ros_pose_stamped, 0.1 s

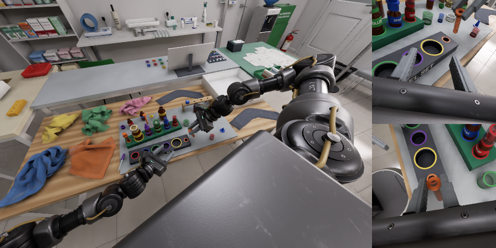R 409 -293 107, 31 58 -75, 91 -41 5, 23. L 398 -136 76, 37 -87 -31, -92 -39 0, 57. Base. Head -36 51. Camera 111 -45 638, 51 -37 -78, -59 -81 0
right_pose: {position: {x: 0.4089, y: -0.2932, z: 0.1068}, orientation: {x: -0.782, y: -0.515, z: -0.308, w: 0.171}}
right_gripper: {position: 0.0227}
left_pose: {position: {x: 0.3977, y: -0.1358, z: 0.0764}, orientation: {x: 0.676, y: -0.447, z: 0.488, w: 0.324}}
left_gripper: {position: 0.0566}
base: {forward: 0.0000, left: 0.0000, turn_left: 0.000}
head: {pan: -0.627, tilt: 0.890}

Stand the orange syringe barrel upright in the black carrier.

right_pose: {position: {x: 0.4121, y: -0.2733, z: 0.1122}, orientation: {x: -0.744, y: -0.466, z: -0.409, w: 0.250}}
right_gripper: {position: 0.0167}
left_pose: {position: {x: 0.3981, y: -0.1358, z: 0.0762}, orientation: {x: 0.676, y: -0.447, z: 0.489, w: 0.324}}
base: {forward: 0.0000, left: 0.0000, turn_left: -0.001}
